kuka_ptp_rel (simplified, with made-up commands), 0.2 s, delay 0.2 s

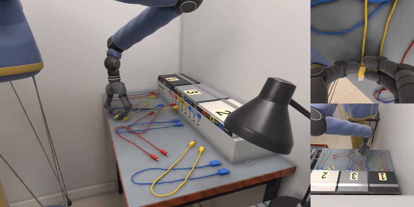R joints 85 37 -123 130 -71 -24 -111, 456 -214 17, -3 -12 -99, 38 -92 10, 6, tips 0 -16 159, 15 9 160, -15 15 160. Torso joints 859. Camera -112 -1038 464, 66 66 -36, 70 -71 -1

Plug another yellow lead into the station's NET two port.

GRIP(0.0)
SET_thumb({thumb_x 0.0, thumb_y 1.4, thumb_z 0.0})
